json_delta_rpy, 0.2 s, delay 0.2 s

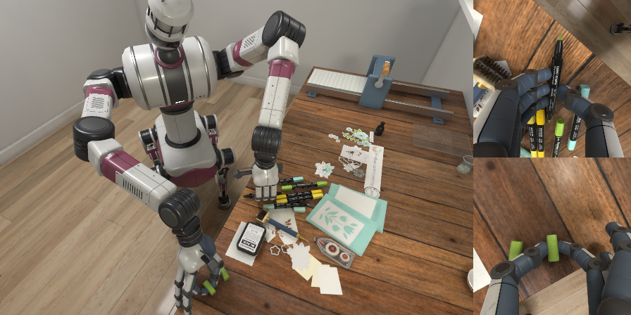R 910 -75 20, 46 7 -88, 37 -92 12, 7, tips 0 -13 143, 23 78 145, 0 13 145, -23 77 145. L 692 171 21, 0 0 -100, -97 22 0, 7, tips 0 15 144, 23 -9 146, 0 -10 146, -23 -10 146. Camera 1162 -71 714, -67 22 -71, 34 94 -3

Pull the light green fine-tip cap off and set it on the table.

{"right": {"position": {"x": 0.0, "y": -0.1, "z": 0.0}, "grip": 0.00, "thumb": {"thumb_x": 0.0, "thumb_y": -0.2, "thumb_z": 1.4}, "middle": {"middle_x": 0.0, "middle_y": -0.3, "middle_z": -1.7}}, "left": {"position": {"x": 0.0, "y": 0.0, "z": -0.8}, "grip": 0.00}}
